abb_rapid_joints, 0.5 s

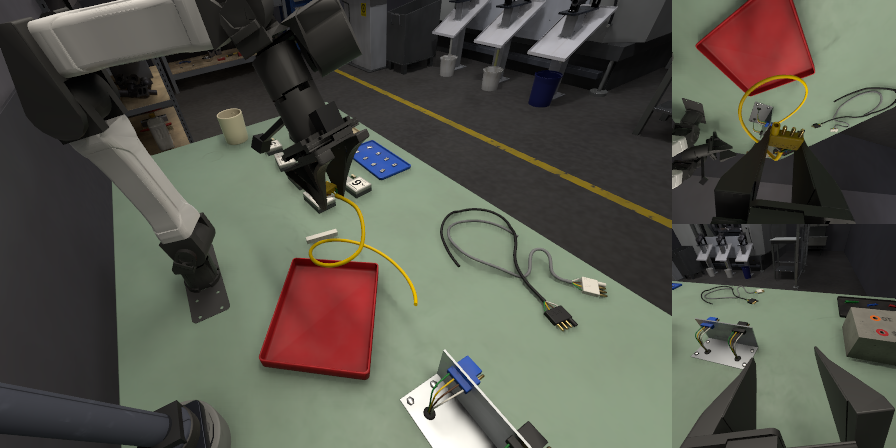R joints -70 -35 161 50 22 84, 259 -338 127, 88 29 -37, 37 -92 15, 75. L joints 26 -11 96 71 69 -44, 297 148 207, 18 -49 -85, 96 28 4, 32. Camera 161 -204 491, 28 69 -67, 89 -44 -9
T_ROB_R: MoveAbsJ [-70.1,-34.6,161.3,49.7,21.8,84.3], vmax, fine, tool0;
T_ROB_R: g_MoveTo 75.0;
T_ROB_L: MoveAbsJ [25.9,-10.8,96.3,70.7,68.7,-43.7], vmax, fine, tool0;
T_ROB_L: g_MoveTo 31.6;

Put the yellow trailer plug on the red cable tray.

T_ROB_L: MoveAbsJ [21.8,-16.1,101.2,80.4,66.0,-60.1], vmax, fine, tool0;
T_ROB_L: g_MoveTo 21.6;
